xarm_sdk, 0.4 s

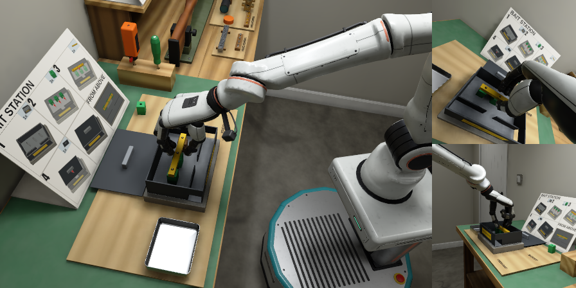R 678 -117 118, 6 -3 -100, 93 -37 7, 23, tips 21 44 176, 33 89 178, 9 89 178, -14 57 94, -31 55 84. Base. Camera 740 451 852, -17 -60 -78, -98 20 6
arm.set_servo_cartesian([677.6, -117.1, 118.2, 176.2, 0.1, 68.2])
arm.set_gripper_position(146)
arm.move_thumb(20.9, 44.3, 176.4)
arm.move_index(33.4, 88.8, 177.7)
arm.move_middle(9.0, 89.2, 177.8)
arm.move_ring(-13.7, 56.9, 93.8)
arm.move_little(-30.5, 55.5, 84.2)
base.move(0.0, 0.0, 0.0)

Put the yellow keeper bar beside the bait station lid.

arm.set_servo_cartesian([677.5, -116.6, 104.3, 176.0, 0.1, 68.3])
arm.move_thumb(21.1, 44.6, 176.4)
arm.move_index(33.4, 88.7, 177.7)
arm.move_middle(9.0, 89.9, 177.8)
arm.move_ring(-13.7, 56.9, 93.9)
arm.move_little(-30.3, 55.5, 84.2)
